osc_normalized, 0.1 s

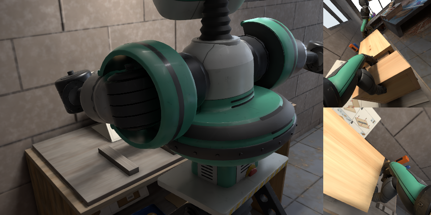R 374 -641 1037, 0 -7 -100, 100 -3 0, 22, tips 17 21 107, 17 72 108, 6 43 74, -10 40 66, -21 40 59. L 401 -266 1039, -4 -18 -98, 2 98 -18, 65, tips 15 0 124, 24 -80 125, 6 -80 125, -10 -43 56, -22 -42 51. Base. Camera -383 553 1454, 66 -64 -38, -70 -71 -3

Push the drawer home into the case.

[0.000, 0.000, 0.000, 0.000, 0.000, 0.000, 0.54, 0.000, 0.000, 0.000, 0.000, 0.000, 0.000, 0.000, 0.000, 0.000, 0.000, 0.000, 0.000, 0.000, 0.000, 0.000, 0.000, 0.010, 0.000, 0.008, -0.003, 0.000, -0.38, 0.000, 0.007, 0.000, 0.000, 0.000, 0.000, 0.000, 0.000, 0.000, 0.000, 0.000, 0.000, 0.000, 0.000, 0.000, 0.000, 0.000, 0.000]
